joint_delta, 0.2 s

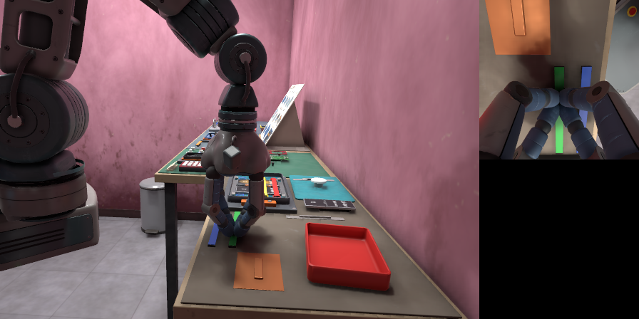R joints 90 -60 3 131 0 46 -121, 303 -306 19, 0 0 -100, -2 100 0, 4, tips 0 -11 156, 12 0 156, 0 12 156, -11 0 156. Torso joints 507. Base. Camera -26 -689 240, 64 74 -21, 76 -65 3

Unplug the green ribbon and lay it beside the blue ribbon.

R500500500500501500500519t500489501i510500501m500510501r489500501 B500500500
